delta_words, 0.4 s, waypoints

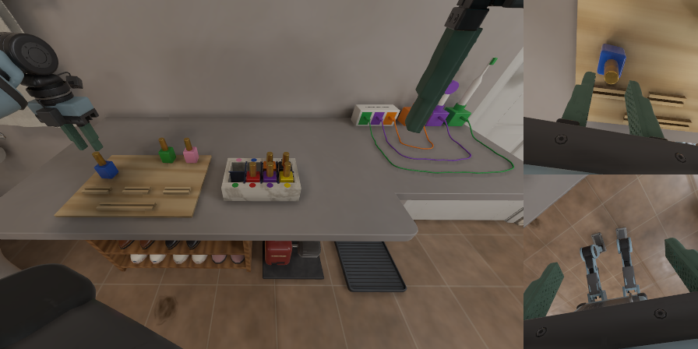R 195 77 142, 0 100 0, 93 0 -36, 110. L -456 289 438, 0 100 0, 100 0 -9, 34. Base. Camera 406, 0 67 74, 100 0 0

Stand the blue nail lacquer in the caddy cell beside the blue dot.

R right 0 L down 36 away 1 B500500500
